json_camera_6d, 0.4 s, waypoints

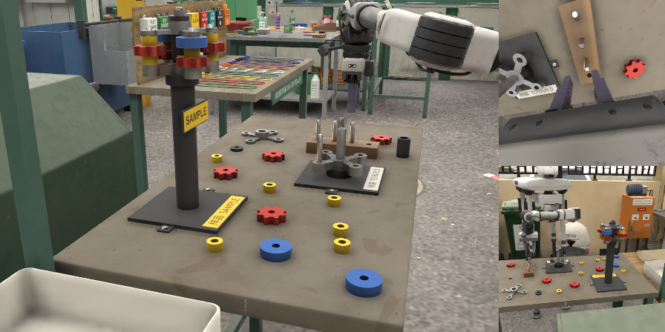R 259 -150 1306, 1 95 32, 32 -31 90, 34. Base. Camera 1265, 0 -94 -33
{"arm": {"position": [0.259, -0.150, 1.306], "rotation": [-0.948, -0.097, 0.303, 0.318, -0.306, 0.897], "gripper": 0.034}, "base": [0.000, 0.000, 0.000]}

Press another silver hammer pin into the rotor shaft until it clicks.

{"arm": {"position": [0.263, -0.137, 1.320], "rotation": [-0.948, -0.097, 0.302, 0.317, -0.309, 0.897], "gripper": 0.034}, "base": [0.000, 0.000, 0.000]}
